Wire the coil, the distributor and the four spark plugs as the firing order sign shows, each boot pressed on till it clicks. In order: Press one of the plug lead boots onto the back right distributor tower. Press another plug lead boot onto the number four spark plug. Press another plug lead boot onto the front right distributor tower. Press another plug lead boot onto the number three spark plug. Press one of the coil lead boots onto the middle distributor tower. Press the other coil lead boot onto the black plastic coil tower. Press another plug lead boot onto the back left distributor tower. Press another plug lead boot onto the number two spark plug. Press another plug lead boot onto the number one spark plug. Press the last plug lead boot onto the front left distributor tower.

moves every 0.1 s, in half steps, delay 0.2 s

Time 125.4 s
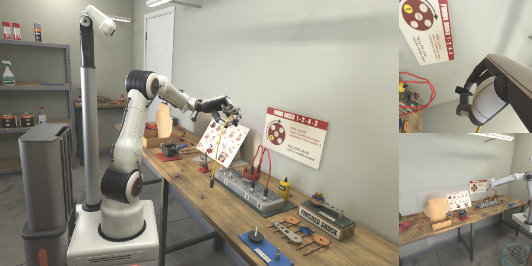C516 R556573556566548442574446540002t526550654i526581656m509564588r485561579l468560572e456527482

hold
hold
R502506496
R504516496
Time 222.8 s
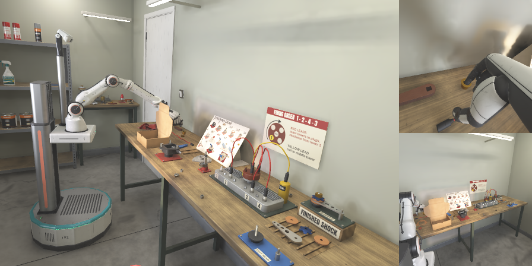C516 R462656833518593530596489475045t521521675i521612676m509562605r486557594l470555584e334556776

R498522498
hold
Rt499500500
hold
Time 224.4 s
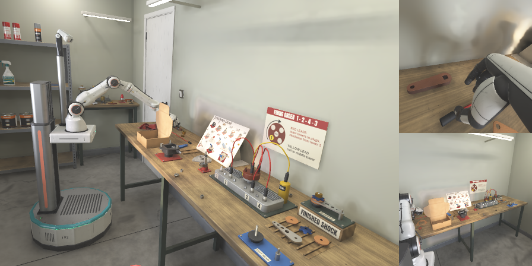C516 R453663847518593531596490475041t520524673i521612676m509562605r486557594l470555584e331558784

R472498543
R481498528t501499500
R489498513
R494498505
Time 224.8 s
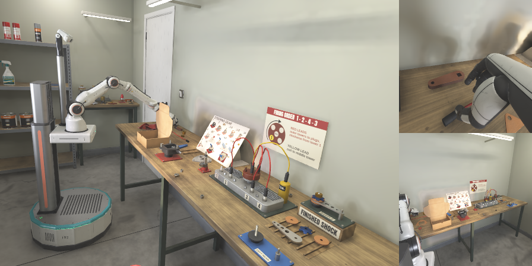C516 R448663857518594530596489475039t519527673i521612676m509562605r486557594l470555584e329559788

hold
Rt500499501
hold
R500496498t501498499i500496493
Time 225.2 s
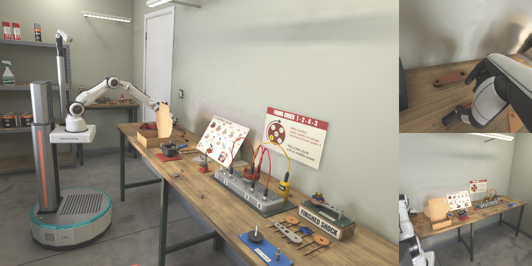C516 R447663859518593531596490475039t519527673i521612676m509562605r486557594l470555584e329559788

R498486500t502501493i501491483
R500472502t503506484i502489482
R507454505500494500500t503507483i503490488
R517444512500488502500t502508489i502491496
R528438517500482502500t501507496i500497499
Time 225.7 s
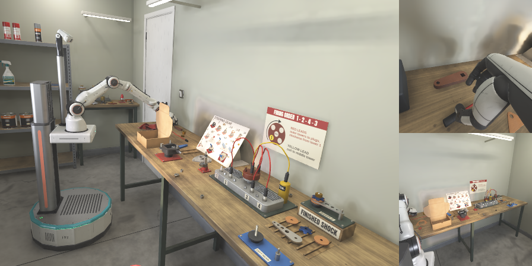C516 R447659859518593531596490475028t522531662i523600658m509562605r486557594l470555584e328557787

R535436522502476502500t499498502i500498499
R539440524502474504500t500507499i501490496m500500497r500501497l500500498
R543442524502474504500t500497499i500498500m500500501r500500499l500500501
R537446524502472502500t501501498m500500501l500500501
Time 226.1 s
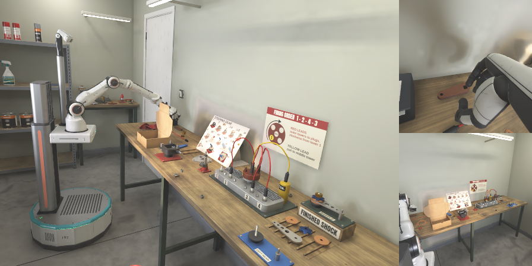C516 R454647864511594533599492490021t523536656i524595656m509562605r486557594l470555584e332560786

R525452523502470502500t501501500r500500501
R504464522502466504500r500500501
R479492510502466504500
R461520496504468504500
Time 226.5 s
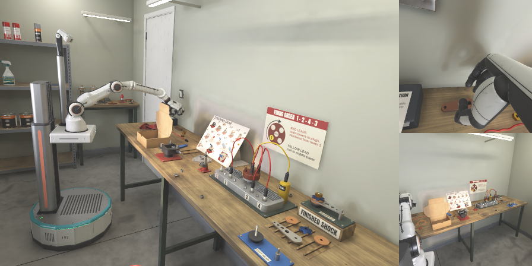C516 R460636870501594535599494512018t524538655i524593656m509562605r486557593l470555585e339570785

R452542483504466504500
R449558471502466504500
R448568467501466506500
R448570467501468506500
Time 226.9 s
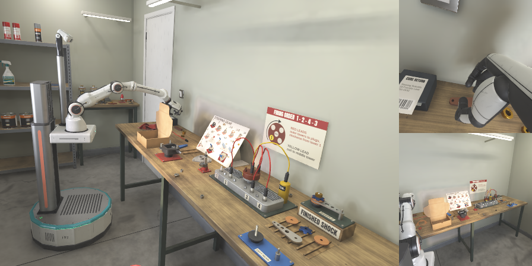C516 R451642870490593535593496537016t524540655i524593656m509562605r486557594l470555585e339566781

R452564469501470506500
R459550476501476506500
R470536481500484504500
R480522486500490504500
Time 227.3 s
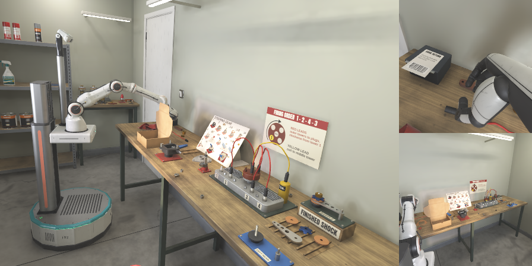C516 R440655864480593531582498557016t524540655i524593656m509562605r486557594l470555585e340565778

R491508493
hold
hold
hold
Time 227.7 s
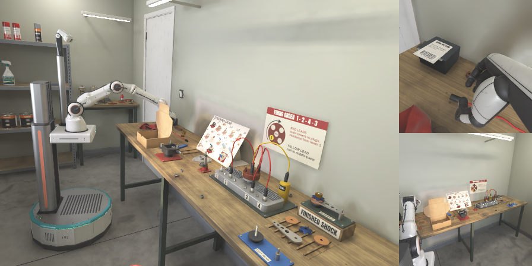C516 R437660862477592530579500562016t524540655i524593656m509562605r486557594l470555585e341566777

R496508498
R494522501500502500500
R492538503498506498500
R490544505500506498500
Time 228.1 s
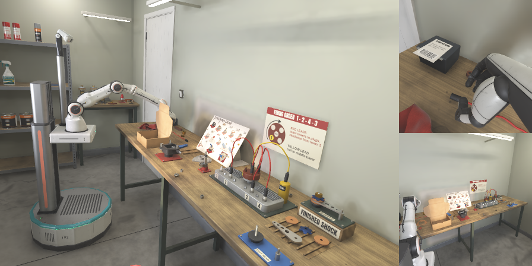C516 R437662862476592530579500561016t524540655i524593656m509562605r486557594l470555585e341567778

R491540507500504500500
R492530505
R494518503
R496510500
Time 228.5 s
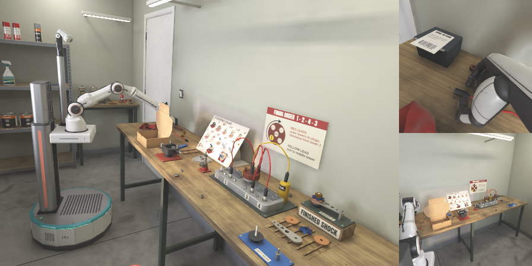C516 R435671864477593530581501559016t524540655i524593656m509562605r486557594l470555585e341569779

hold
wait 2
Rt500504500i500496501
hold
Ri501495500
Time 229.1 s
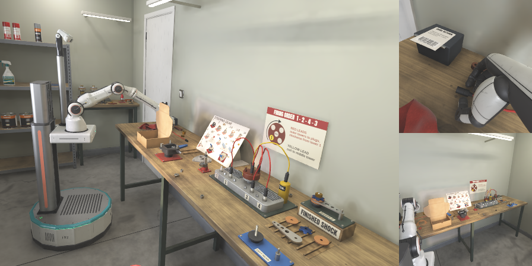C516 R435673864478593530581500559016t524540655i524593656m509562605r486557594l470555585e342570780

Rt500503500i501494500
Ri501494500
Rt500502500i500495500
Rt500503500i500495500
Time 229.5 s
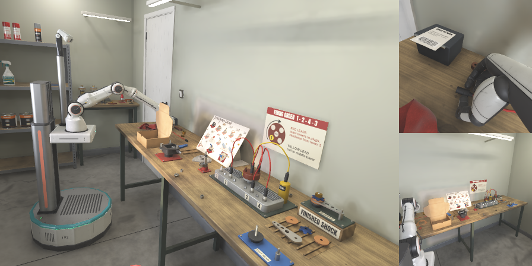C516 R435673864478593530581500559008t525545655i525587657m509561605r486557594l470555585e342570780

Rt500503500i501494500
Rt500504500
Rt500505497i501494496m500500499r500500498l501500498
Rt501512494i502489493m500500496r500500496l501500496
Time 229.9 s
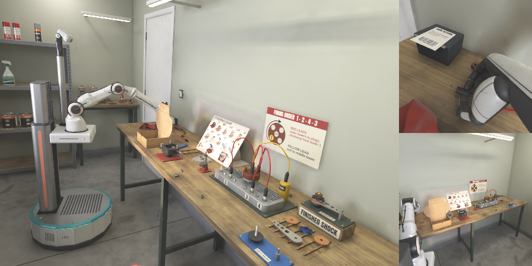C516 R435672864478593530581500559004t525547655i526582658m509561605r486557594l470555585e342570780

Rt502515492i503486491m500500495r500500496
Rt501510496i501491495m500500495r500500496l501501496
Rt501506498i500494497m500500495r500500496l501501496
Rm500500496r500500496
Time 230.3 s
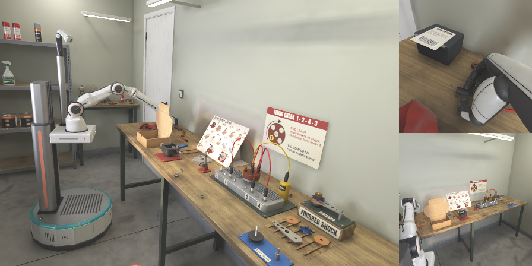C516 R435673864478593530581501559001t525549654i527581656m509562601r486557590l470556581e342570780

Rm500500496r500501496l500501497
Rt501506497m500500496r500501496l500501497
R500496498
R500492496m500500496r499501496l500501497
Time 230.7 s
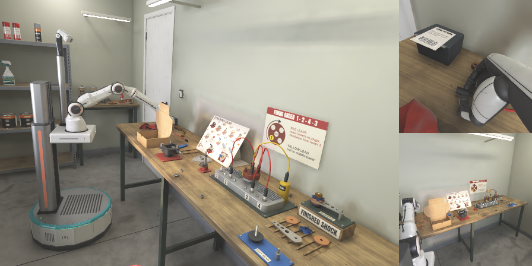C516 R435673864478593530581500559002t525548654i526581656m509562595r486557585l470557577e342570780

R500484496500500498500
R500474496500500496500m500501497r499502498l500501498
R498464496499500492500
R498456496497500488500m500502498r500502499l500501499
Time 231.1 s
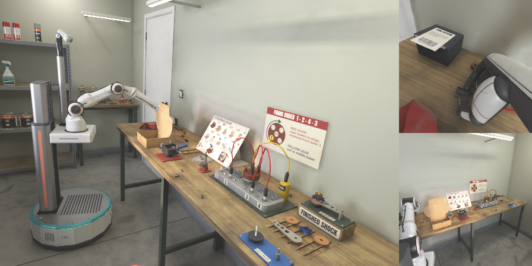C516 R435671864478593530581500559002t525548654i526581656m509562591r486558581l469558573e341568779

R498448498494500483500
R498440498494502479500t501508497i502492496r500502499
R498432498493502475500t501510496i502490495
R498428496491500473500t501512495i502488494
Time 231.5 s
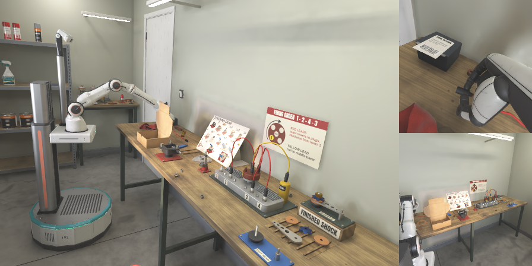C516 R436661864488596527581493559003t525548654i526581656m509564589r486560580l469559572e335559779

R496426496491500469500t502514494i502487492
R496426498492502467500t502515493i503485491
R494426499492502465500t502516493
R494430499492500465500t502518492i503483491
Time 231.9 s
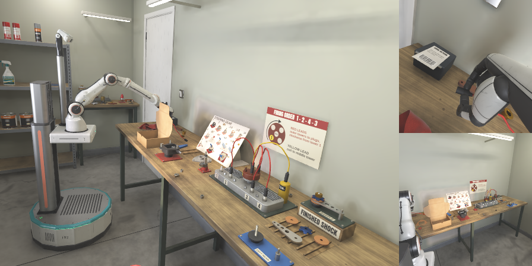C516 R437646863510597522578479558003t525548654i526581656m509564589r486561580l469560572e324547777

R496430498492500465500
R496428498494500464500
R496426496496502464500
R495428494498502466500
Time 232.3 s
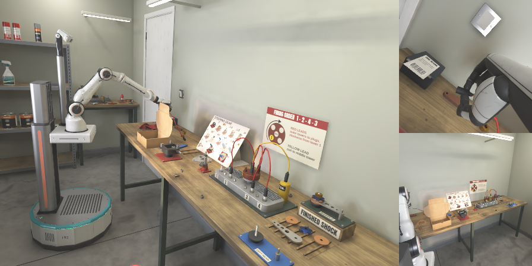C516 R437630863536592516571462559002t524549654i526581656m509564589r486561580l469560572e315539775

R496424496499500468500
R496420498499500468500
R498418496501502472500
R498416496503502474500
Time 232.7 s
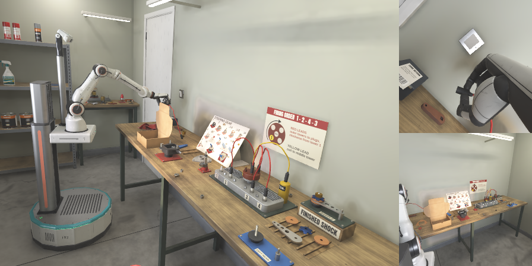C516 R438613863558580514559446560002t524549654i526581656m509564589r486561580l469560572e308534773

R496416496504500477500
R490416497502500480500
R483418496502500480500
R477418496500498480500
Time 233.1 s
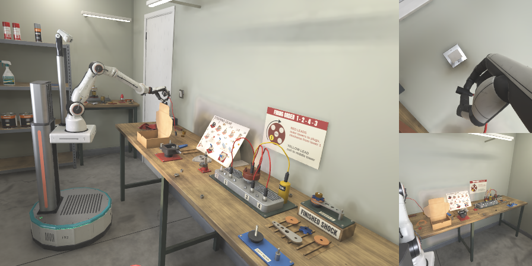C516 R438594863573567515548435559002t524549654i526581656m509564589r486561580l469560572e302531770

R471422495498496482500
R463424494496496482500
R453426491494496481500
R444432488490496481500t503516494i503485492
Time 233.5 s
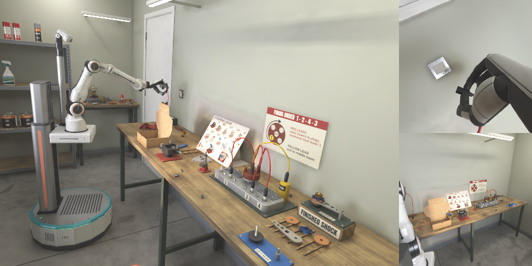C516 R433577863581556516537429560002t525549654i526581656m509564589r486561580l469560572e295527765

R440436484488494479500t503517493i504483491
R435440479486494479500
R433448471486494479500t502517492i501482490
R432454463484492480500
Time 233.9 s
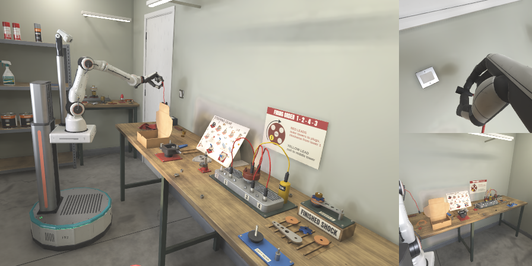C516 R422562861589544516523429567002t525549654i531580657m509564589r486561580l469560572e284523757

R435464455484492482500
R438470448484492484500
R443478440485492488500
R450484429485494490500
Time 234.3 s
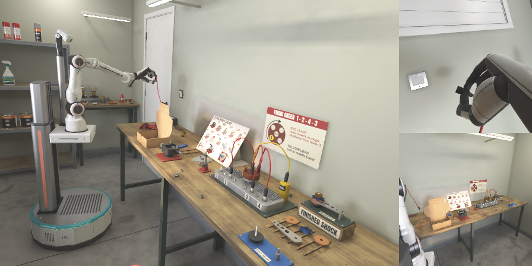C516 R407552853594531516509435576002t525549654i526581657m509564589r486561580l469560572e271521745

R460490424487494491500
R468492425489494493500
R478492428491496495500
R487492433494498497500
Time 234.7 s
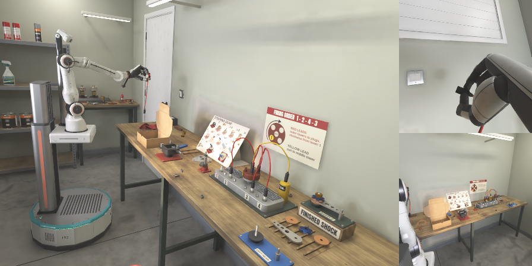C516 R396548839595524519499443582002t525549654i526581657m509564589r486561580l469560572e257523734

R494496444
R499498454
R502498464498502502500
R501496474
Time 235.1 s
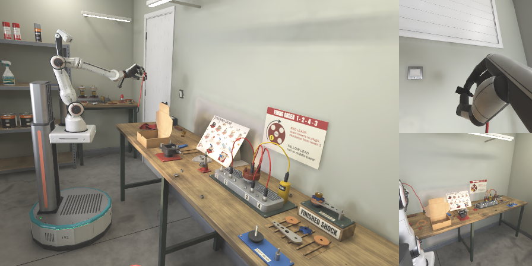C516 R393546827595522520495446584002t525549654i526581657m509564589r486561580l469560572e247525732

R502498484t502516493i503484491
Rt502511496i502488494m500501499r499501499l500500499
Rt501507497i501492496r499501498
R500498498r500501499
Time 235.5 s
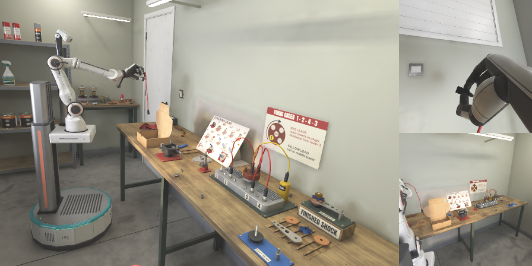C516 R393546822595523519496446584002t525549654i526581657m509564589r486561580l469560572e245526732

Rl501500500
Rm500499501
B500498500
B501495500
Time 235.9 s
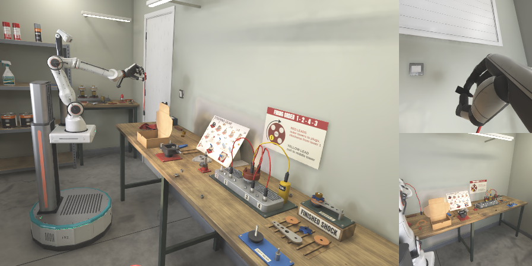C516 R393546822595523519496446584003t526548654i526581657m509565588r486562579l468560571e245526732

B503490500
B504485500
B504481500
B505476500
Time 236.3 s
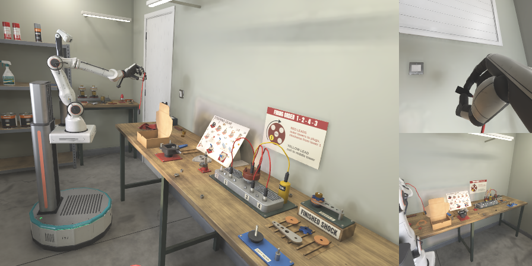C516 R394546820595523519496446584003t526548654i526581657m509564589r486562579l469560571e247526728

B506472500
B508468500
B509465500
R502500498500498500500 B509461500
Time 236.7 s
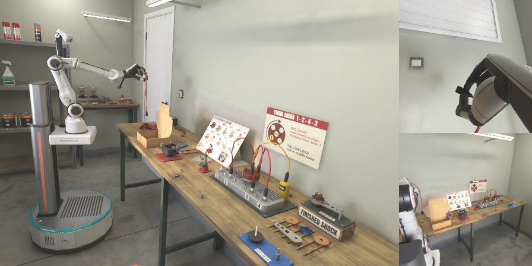C516 R400546809595523519496446584003t526548654i526581657m509564589r486562579l469560571e252526717

B510457500
B511453500
B512449500
B512447500
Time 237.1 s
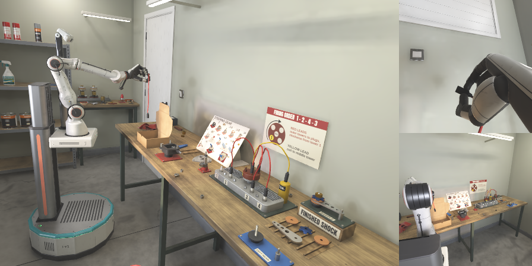C516 R408546794595523520496446584003t526548654i526581657m509564589r486562579l469560571e262526700

B513443500
B514440500
B514438500
B514437500
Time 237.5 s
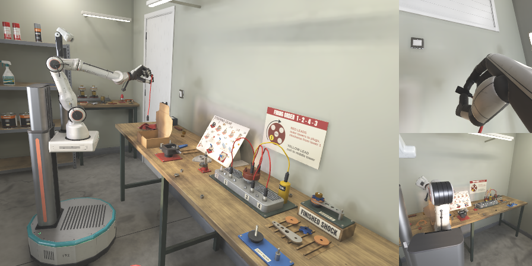C516 R420546772595523520496446584003t526548654i526581657m509564589r486562579l469560571e273526678

B515434500
B516432500
B517429500
B517428500
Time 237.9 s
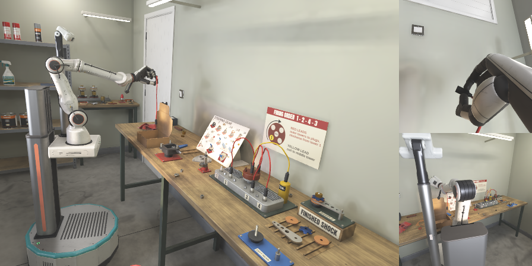C516 R433546746595523520496446584003t526548654i526581657m509564589r486562579l469560571e287526652

B516429500
B517428500
B517428500
B517426500
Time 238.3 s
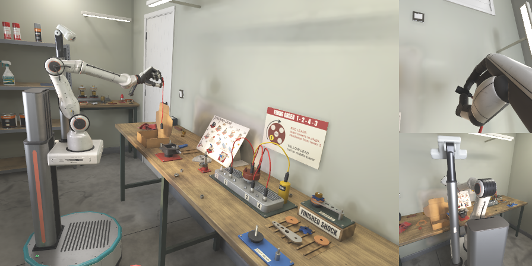C516 R448546717595523520496446584003t526548654i526581657m509564589r486562579l469560571e302526624

Rt499508497i502491495r499500500 B516427500
B517428501
B517429501
B516430500
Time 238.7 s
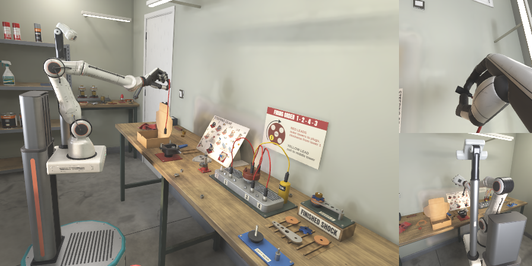C516 R463546688595523520495446584003t526548654i526581657m509564589r486562579l469560571e317526594

B516431499
B516432500
B515434500
B515436500
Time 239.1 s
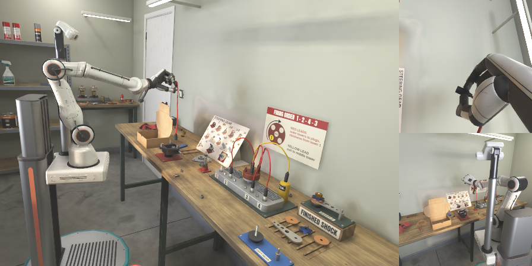C516 R478546660595523520495446584003t525548655i526581657m509564589r485562579l469560572e331526567

B514438500
B514441500
B513444500
B512447500
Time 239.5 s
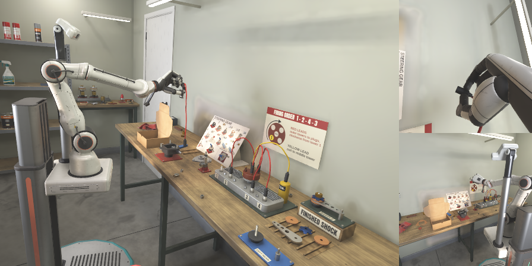C516 R491546635595523520495446584003t525548655i526581657m509564589r485562579l469560572e344526542

B512449500
B511452500
B510456500
B509460500
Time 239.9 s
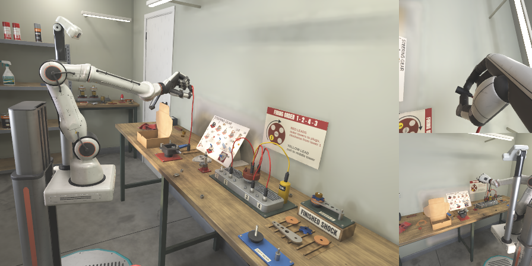C516 R502546614595523520495446584003t525548655i526581657m509564589r485562579l469560572e355526521

B508465500
B507469500
B507473500
B506477500
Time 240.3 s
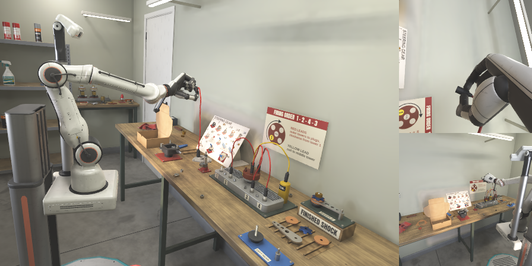C516 R510546598595523520495446584003t525548655i526581657m509564589r485562579l469560572e362526507

B504481500
B503485500
B502490500
B501495500
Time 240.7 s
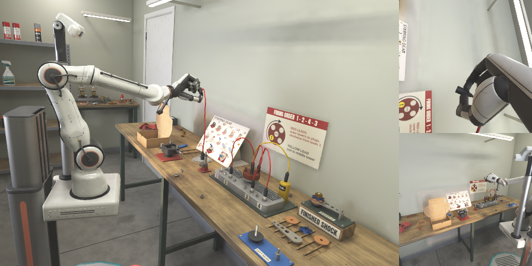C516 R514546590595523520495446584003t525548655i526581657m509564589r485562579l469560572e367526499

hold
hold
hold
hold
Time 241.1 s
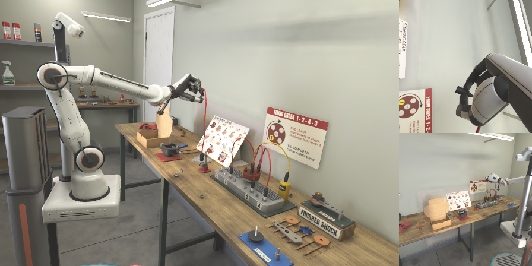C516 R515546588595523520495446584003t525548655i526581657m509564589r485562579l469560572e367526498

hold
hold
hold
hold
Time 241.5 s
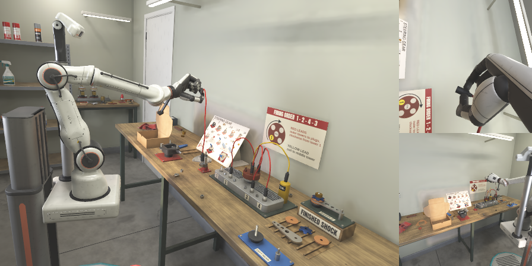C516 R515546588595523520495446584003t525548655i526581657m509564589r485562579l469560572e367526498

hold
hold
hold
hold
